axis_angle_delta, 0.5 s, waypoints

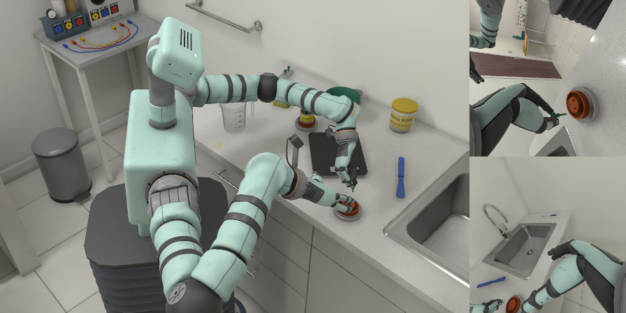R 395 -244 296, 49 68 -54, 65 -70 -30, 81, tips 13 -10 103, 18 89 104, 3 90 105. L 530 -27 96, 42 -35 -84, 62 78 -2, 1, tips 13 -31 104, 13 -50 105, 5 -37 58. Base. Camera 127 -990 1031, 6 77 -64, 99 -11 -4

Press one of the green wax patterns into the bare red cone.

right position: 0.0 0.0 0.0; rotation: 0.35 -0.64 0.69 0.1
left position: -0.2 -1.1 -1.3; rotation: -0.01 0.01 -1.00 1.8; gripper: 0.0; thumb: 0.0 -0.3 -0.1; index: 0.0 0.2 -0.1; middle: 0.0 0.0 0.0
base: 0.0 0.0 0.0
